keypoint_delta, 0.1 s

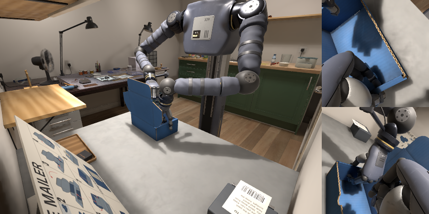R -24 312 795, 7 93 -37, 17 -37 -91, 0, tips 21 44 81, 17 48 125, 7 44 74, -10 40 66, -22 39 60. L 37 401 688, 32 91 -25, 63 -40 -66, 1, tips 17 -33 123, 17 -52 121, 6 -45 63, -10 -43 56, -22 -42 51. Base. Camera 440, 0 39 92, 100 0 0

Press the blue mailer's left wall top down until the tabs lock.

R507502496497500498496500498t500500500i500500500m500500500r500500500l501500499 L499507499503499502509496496t501469487i504522488m500500501r500500500l501501501
